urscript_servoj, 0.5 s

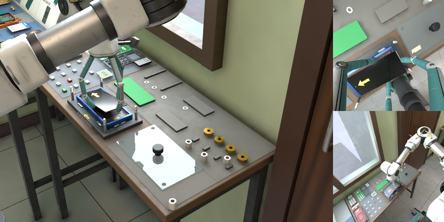R joints 119 13 -110 120 107 -77 -115, 436 31 60, -4 -18 -98, -82 -56 14, 77, tips 0 -43 199, 37 22 199, -42 25 199. Torso joints 263. Base. Camera 42 -926 782, 42 69 -59, 86 -51 1
servoj([2.0755, 0.2182, -1.9153, 2.0941, 1.8711, -1.3466, -2.0057])
rq_move(143)
set_thumb([0.000, -0.043, 0.199])
set_index([0.037, 0.022, 0.199])
set_middle([-0.042, 0.025, 0.199])
set_torso([0.263])
set_base([0.000, 0.000, 0.0000])

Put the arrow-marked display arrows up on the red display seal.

servoj([2.0569, 0.2278, -1.9306, 2.1062, 1.8362, -1.3240, -1.9972])
rq_move(165)
set_thumb([0.000, -0.037, 0.199])
set_index([0.033, 0.018, 0.198])
set_middle([-0.036, 0.020, 0.199])
set_base([0.000, 0.000, -0.0001])
